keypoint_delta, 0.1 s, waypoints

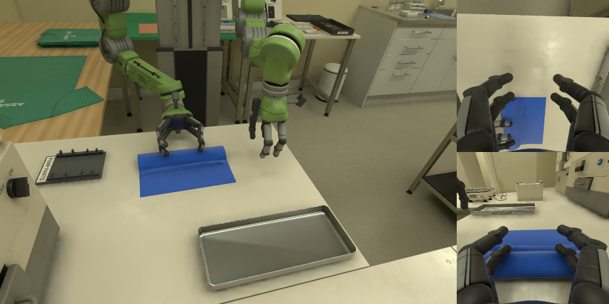R -95 462 589, 28 17 -95, -96 0 -28, 80, tips 18 -48 146, 18 48 146, -18 48 146, -18 -48 147. L 127 426 575, 0 100 0, 25 0 -97, 65, tips 18 41 147, 18 -41 147, -18 -40 146, -18 41 146. Base. Camera 516, 4 63 78, 100 -7 0

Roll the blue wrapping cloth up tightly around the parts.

R507508485495499497494500502t500500500i500500500m500500500r500500500 L500500500502500496500500505t500500500i500500500m500499500r500500500 B500500500
